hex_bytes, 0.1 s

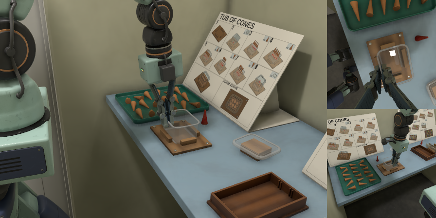R 9 411 827, 11 99 5, 91 -12 39, 3. Camera 476, 0 42 91, 100 0 0

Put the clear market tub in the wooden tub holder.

8008008007F97F9801E41
